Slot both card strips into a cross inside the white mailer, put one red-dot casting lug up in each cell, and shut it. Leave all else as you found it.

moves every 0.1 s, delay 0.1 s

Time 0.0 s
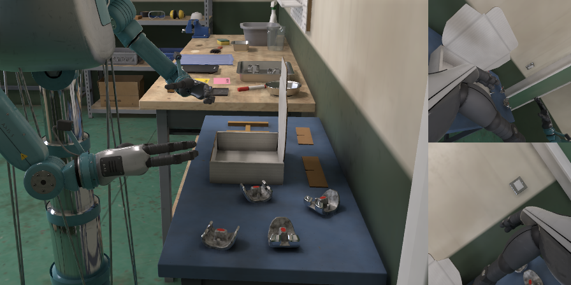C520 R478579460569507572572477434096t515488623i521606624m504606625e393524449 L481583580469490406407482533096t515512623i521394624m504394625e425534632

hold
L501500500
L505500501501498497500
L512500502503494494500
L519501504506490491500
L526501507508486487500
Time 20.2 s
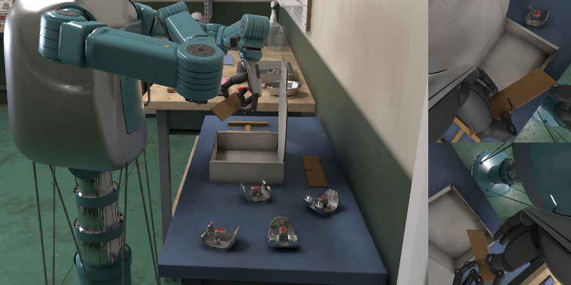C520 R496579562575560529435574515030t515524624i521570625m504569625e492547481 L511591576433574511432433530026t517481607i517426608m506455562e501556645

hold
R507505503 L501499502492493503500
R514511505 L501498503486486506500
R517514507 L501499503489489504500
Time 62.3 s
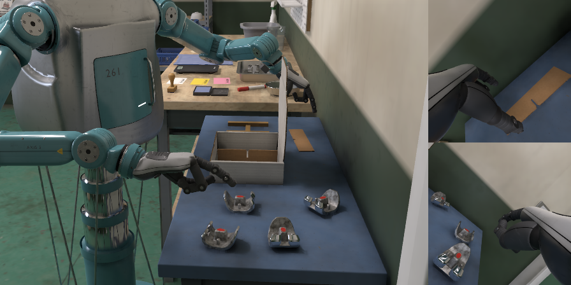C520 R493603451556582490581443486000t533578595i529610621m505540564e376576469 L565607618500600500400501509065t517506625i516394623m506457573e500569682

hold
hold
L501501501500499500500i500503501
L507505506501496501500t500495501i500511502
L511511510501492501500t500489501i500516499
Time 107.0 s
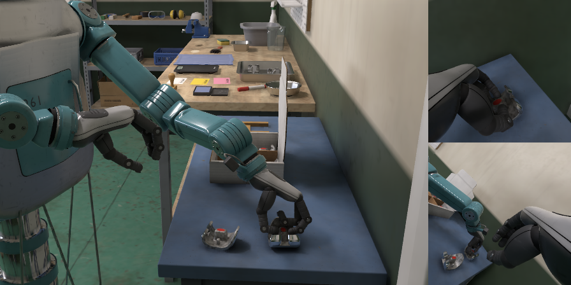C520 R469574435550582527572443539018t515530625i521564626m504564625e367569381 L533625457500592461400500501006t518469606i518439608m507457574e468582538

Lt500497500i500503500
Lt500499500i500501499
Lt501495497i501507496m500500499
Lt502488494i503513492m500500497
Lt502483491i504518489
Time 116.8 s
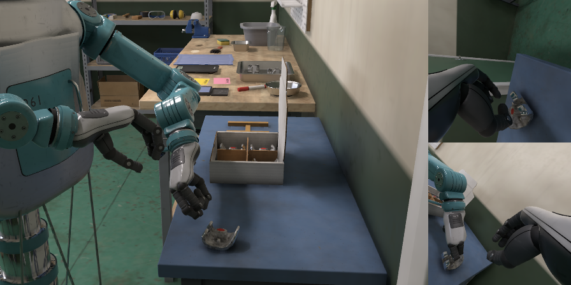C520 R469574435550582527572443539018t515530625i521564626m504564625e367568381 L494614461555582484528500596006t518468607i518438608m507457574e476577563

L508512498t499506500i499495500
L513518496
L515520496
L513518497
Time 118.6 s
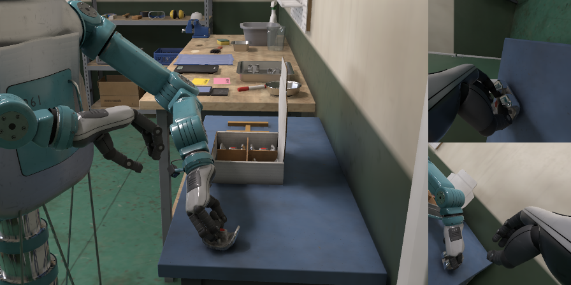C520 R469574435550582527572443539018t515530625i521564626m504564625e367568381 L502625459555582484528500596003t518466607i518438608m507457574e475579560

Lt501493496i502508496m500500498
Lt502487492i503514492m500500497
Lt502483490i503516490m500500497
Lm500500497
Li502517490m500500497
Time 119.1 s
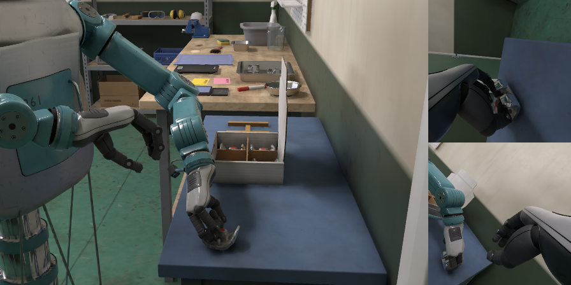C520 R469574435550582527572443539018t515530625i521564626m504564625e367568381 L502625459555582484528500596002t519465606i520439607m507457571e475579560

Lt501483490m500500497
L500494500m500500497
L500484500
L501471501m500500497
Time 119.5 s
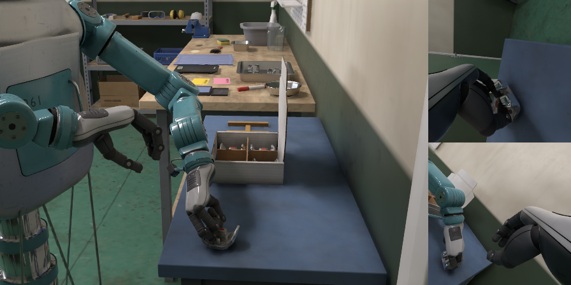C520 R469574435550582527572443539018t515530625i521564626m504564625e367568381 L502623459555582484528500596002t518465607i519440608m507457567e475578560

L501464504500499500500
L502467513499498500500
L503474523498497501500m500499498
L505482537497496501500
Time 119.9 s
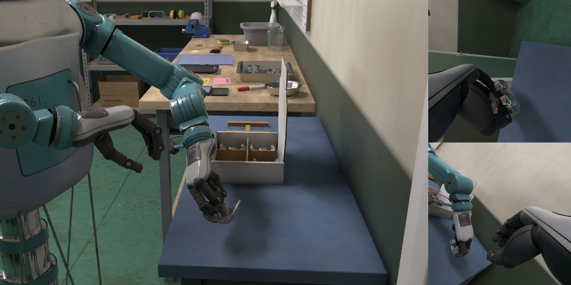C520 R469574435550582527572443539018t515530625i521564626m504564625e366568381 L503610464555582484526502597002t518465607i519440608m507456564e478573566

L506486547497495501500
L506490553497494501500
L505491555498494501500
L505494555500495501500
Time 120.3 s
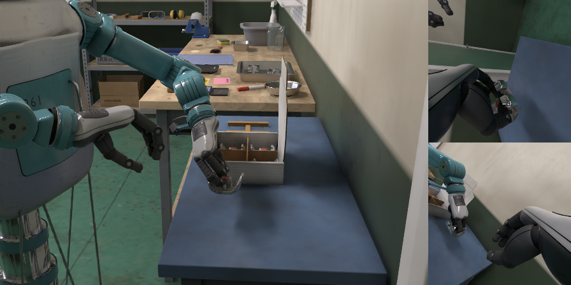C520 R469574435550582527572443539018t515530625i521564626m504564625e366568381 L506605486555582485518506598003t518466607i519440608m507456563e475570587

L505496556502496500500
L504498556503497500500
L504499556503497500500
L504499556503497500500
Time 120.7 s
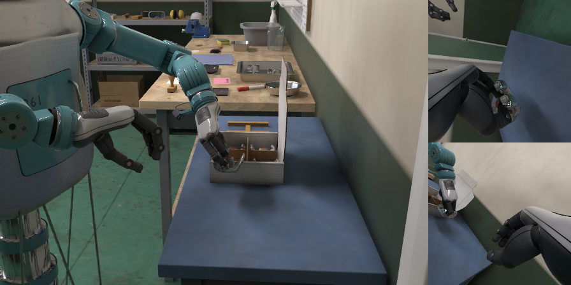C520 R469574435550582527572443539018t515530625i521564626m504564625e366568381 L508604510556582490513503599003t518466607i519440608m507456563e467560607

L503500556503498500500
L503500554502498500500
L503501551
L503504543501499500500
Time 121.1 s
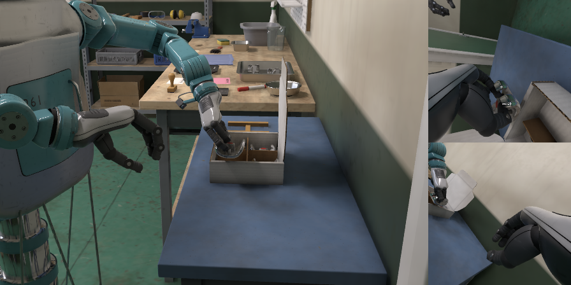C520 R469574435550582527572443539018t515530625i521564626m504564625e366568381 L509605533556582494510500599003t518466607i519440608m507456563e456547622

L502510535500499499500
L501519524
L500528514
L500532506
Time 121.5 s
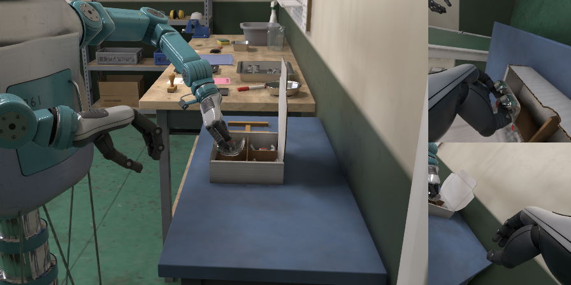C520 R469574435550582527572443539018t515530625i521564626m504564625e366568381 L510612544557582494509500600003t518466607i519440608m507456563e451543625

L500531501
L500525500
L499517500
L499509500
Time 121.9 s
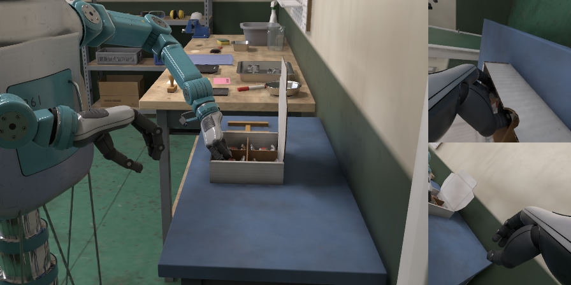C520 R469574435550582527572443539018t515530625i521564626m504564625e367568381 L510624544557582494509500600003t518466607i519440608m507456563e453549623

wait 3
L500501500t501489494i501511494
Lt500498499i500502499
L500498500t500501500i500499500
L500491500t501502500i501498500
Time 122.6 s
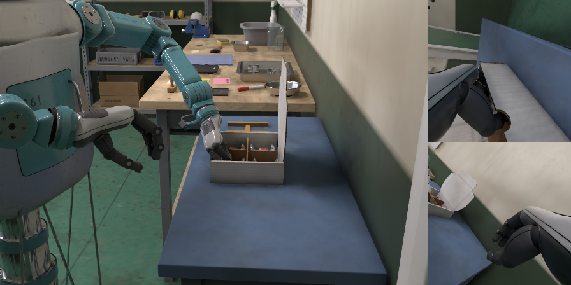C520 R469574435550582527572443539018t515530625i521564626m504564625e366568381 L510624544557582494509500600003t518466607i518440608m507456563e453549623

L500481500
L500471500t500501500i500499500m500500502
L499465497m500501506
L496466494500501502500m500501507
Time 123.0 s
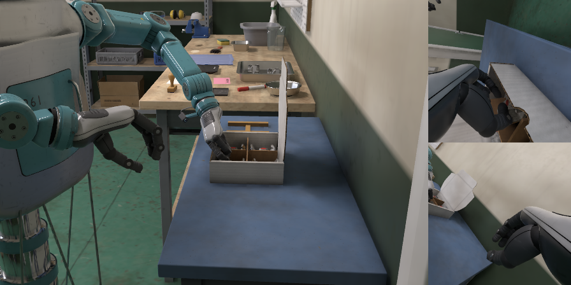C520 R469574435550582527572443539018t515530625i521564626m504564625e367568381 L510615544557582495509500600005t518467607i519438608m507456565e451543625

L492470487499502504500m500500506
L487477476497503505500i499500500m499500505
L481482468496505507500
L476485462494506510500m500500502
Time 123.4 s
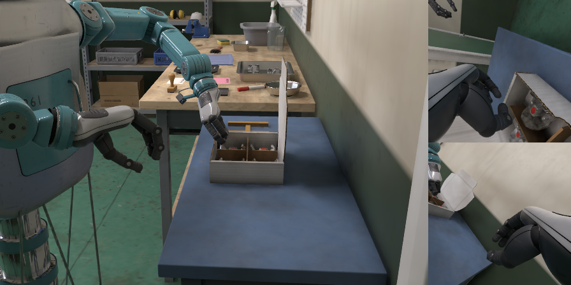C520 R469574435550582527572443539018t515530625i521564626m504564625e366568381 L505604537552585491513503599005t518468607i518438608m506457573e453543624

L473486460491506513500e514509491
L470487462487505515500
L469487466484505515500
L469487470481504513500
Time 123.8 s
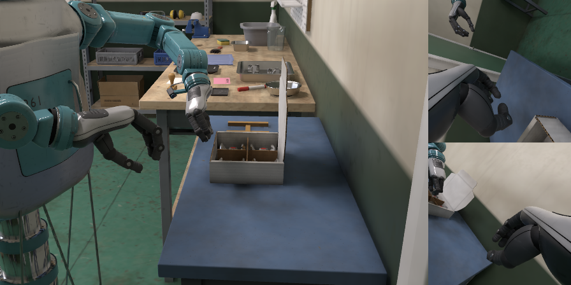C520 R469574435550582527572443539018t515530625i521564626m504564625e367569381 L492598520534590474518521596005t518468607i518438608m506457574e457547621

L472488476480503510500
L476490481481502508500
L483492487485501506500
L492496493492500503500
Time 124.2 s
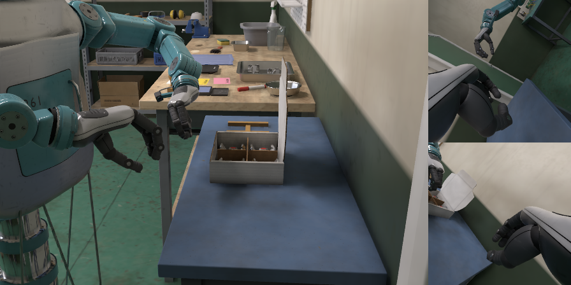C520 R469574435550582527572443539018t515530625i521564626m504564625e367569381 L481593510519584449517548586005t518468607i518438608m506457574e456549621

hold
hold
L500500500
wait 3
L499500500
hold
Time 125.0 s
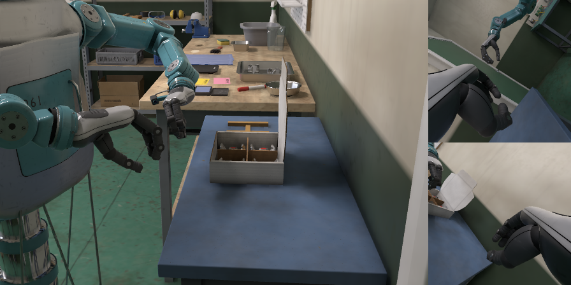C520 R469574435550582527572443539018t515530625i521564626m504564625e367569381 L479592508518582446516552584005t518468607i518438608m506457574e456550621

hold
hold
B499502503
B496512513
B492526528
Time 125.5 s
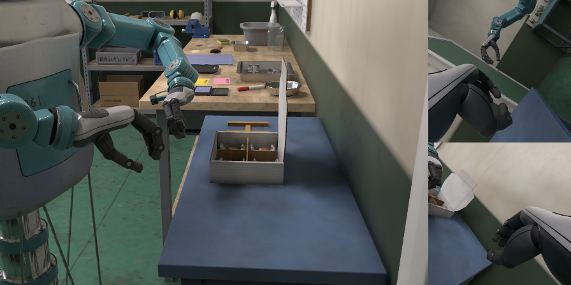C520 R470574436550582528572443540018t515530625i521564626m504564625e369569383 L479592510519582446516552584005t518468607i518438608m506457574e454550624

B487539543
L501500504 B483548553
B482552557
B483550556
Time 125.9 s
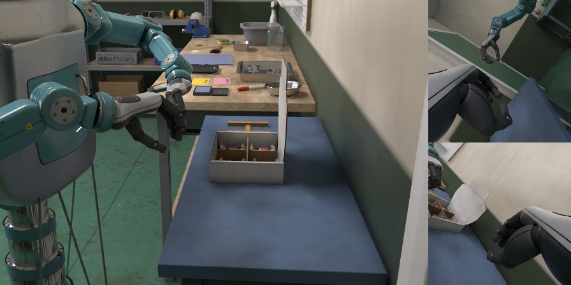C520 R480574469545582534566443549018t515530625i521564626m504564625e388569403 L479592543526582449504552585005t518468607i518438608m506457574e436550655

B485543548
B489532536
B494518521
hold
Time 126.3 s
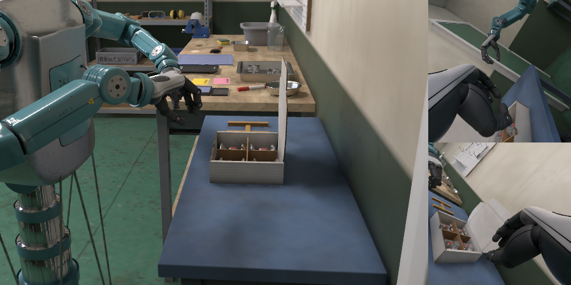C520 R484574502541582540558443558018t515530625i521564626m504564625e401569421 L473592575533582452492552585005t518468607i518438608m506457574e419550677

hold
hold
hold
hold
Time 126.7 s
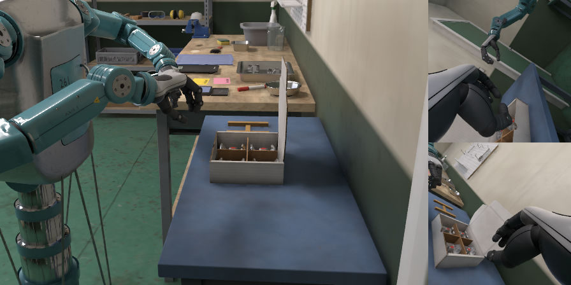C520 R484574501540582540558443558018t515530625i521564626m504564625e401569420 L473592574533582453492552585005t518468607i518438608m506457574e419550676

hold
hold
hold
hold
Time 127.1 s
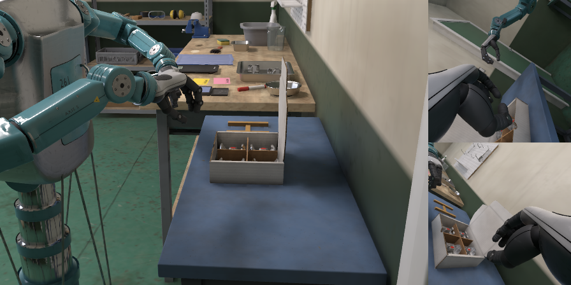C520 R484574501540582540558443558018t515530625i521564626m504564625e401569420 L473592575533582453492552585005t518468607i518438608m506457574e419550676

R513493504504500507500t500496500i500504500m500504500
R527485509508500514500t500494500i500506500m500506500
R538479515511499520500t500494500
R542476518512500523500
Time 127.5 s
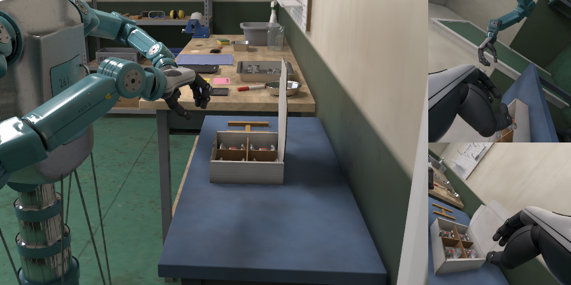C520 R491570504529583547566447554027t515526625i521568626m504568625e415570426 L473592575533582453492552585005t518468607i518438608m506457574e419550676

R543472520511502525500
R543470521508504526500
R542469523504506526500
R540469525499509526500
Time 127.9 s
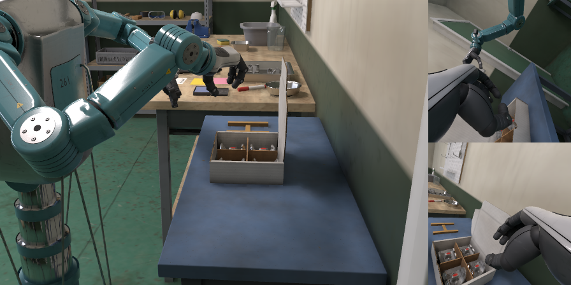C520 R509559513499581559583468545031t515524625i521570626m504570625e440562442 L473592575533582453492552585005t518468607i518438608m506457574e419550676

R538471527493514524500
R538474529489518520500
R539482530486521512500
R540492530484523504500
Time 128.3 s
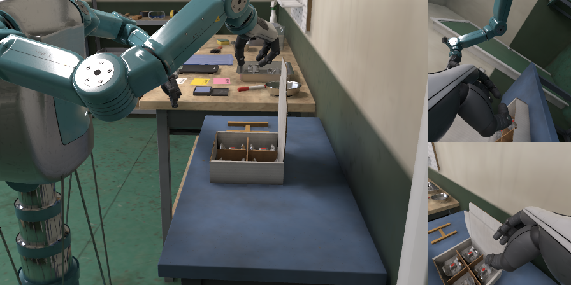C520 R524547525483583553596502528031t515524625i521570626m504570625e457541462 L473592575533582453492552585005t518468607i518438608m506457574e419550676

R536500527484521498500
R531504523486519494500
R525505517489515493500
R519504513491511494500
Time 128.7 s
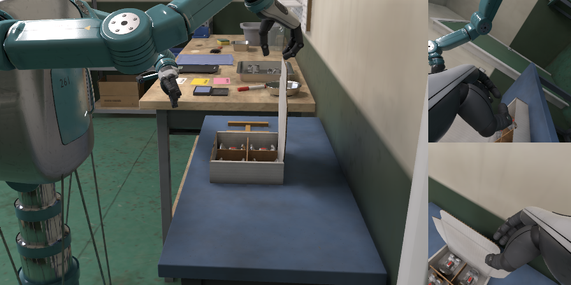C520 R539547535497593537600504499031t515524625i521570626m504570625e461530481 L473592575533582453492552585005t518468607i518438608m506457574e419550676

R511503507495507496500
R504502502498503497500
R501501499
hold
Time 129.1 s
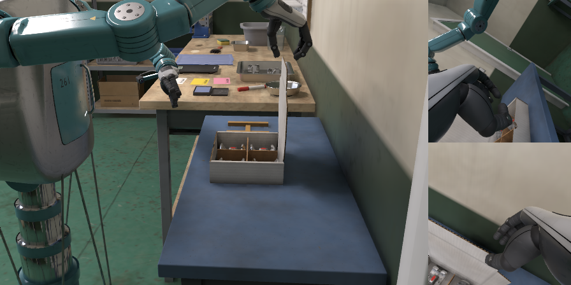C520 R543548538504595531600499491031t515524625i521570626m504570625e461529484 L473592575533582453492552585005t518468607i518438608m506457574e419550676

hold
hold
R500510500
R500520500
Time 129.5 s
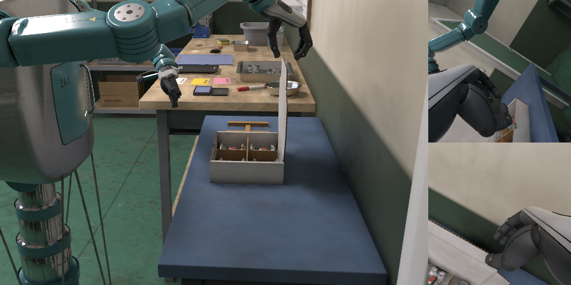C520 R543548537504595531600499491031t515524625i521570626m504570625e461530484 L473592575533582453492552585005t518468607i518438608m506457574e419550676

R500525500
R500523500
R500519500
R500515500
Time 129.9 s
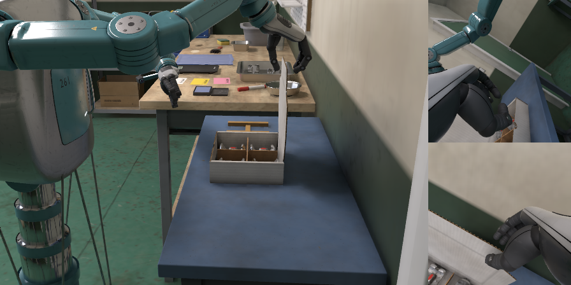C520 R543558537504595531600499491031t515524625i521570626m504570625e461536482 L473592575533582453492552585005t518468607i518438608m506457574e419550676

R500508500
hold
hold
Rt500504500i500496500m500498500
Rt500506500i500493500m500495500
